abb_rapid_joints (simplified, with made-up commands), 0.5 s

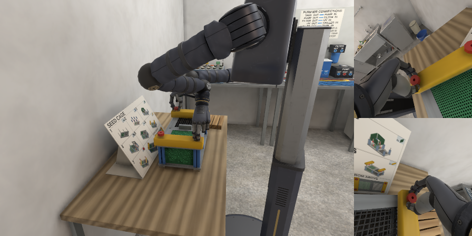R joints 19 36 -43 104 8 -73 60, 514 -212 181, 0 1 -100, 97 -23 -1, 23, tips 15 27 125, 24 65 125, 6 66 126, -10 43 56, -22 41 51. L joints 65 7 -116 106 79 -103 -143, 261 72 183, 0 1 -100, 29 -96 -1, 23, tips 14 -26 124, 23 -65 126, 7 -64 126, -10 -43 56, -22 -42 51. Torso joints 909. Base. Camera -69 875 647, 43 -81 -40, -89 -46 -3
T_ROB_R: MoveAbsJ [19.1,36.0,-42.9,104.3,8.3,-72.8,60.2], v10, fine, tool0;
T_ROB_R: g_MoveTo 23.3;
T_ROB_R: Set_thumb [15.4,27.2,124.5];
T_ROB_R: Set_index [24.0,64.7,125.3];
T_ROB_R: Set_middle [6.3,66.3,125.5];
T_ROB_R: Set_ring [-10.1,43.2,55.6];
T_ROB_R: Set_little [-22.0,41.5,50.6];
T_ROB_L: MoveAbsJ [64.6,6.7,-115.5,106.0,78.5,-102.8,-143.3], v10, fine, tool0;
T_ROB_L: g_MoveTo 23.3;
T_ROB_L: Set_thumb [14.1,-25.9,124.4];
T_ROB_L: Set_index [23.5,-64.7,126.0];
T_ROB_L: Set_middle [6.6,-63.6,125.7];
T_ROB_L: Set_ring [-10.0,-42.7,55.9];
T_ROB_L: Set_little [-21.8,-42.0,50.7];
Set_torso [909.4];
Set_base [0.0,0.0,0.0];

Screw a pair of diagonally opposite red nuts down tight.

T_ROB_R: MoveAbsJ [21.4,13.5,-34.4,90.8,-14.4,-106.6,93.9], v200, fine, tool0;
T_ROB_R: g_MoveTo 8.8;
T_ROB_R: Set_thumb [15.3,37.9,122.1];
T_ROB_R: Set_index [22.8,58.7,124.0];
T_ROB_R: Set_middle [5.8,59.1,123.2];
T_ROB_R: Set_ring [-10.4,42.6,55.7];
T_ROB_R: Set_little [-21.4,41.1,50.8];
T_ROB_L: MoveAbsJ [70.9,-1.3,-129.7,116.1,61.4,-102.8,-165.9], v150, fine, tool0;
T_ROB_L: g_MoveTo 8.5;
T_ROB_L: Set_thumb [15.5,-35.5,122.4];
T_ROB_L: Set_index [22.4,-57.1,123.7];
T_ROB_L: Set_middle [6.5,-58.7,123.9];
T_ROB_L: Set_ring [-10.1,-43.0,55.7];
T_ROB_L: Set_little [-21.4,-41.9,51.3];
Set_base [-0.1,0.0,0.0];
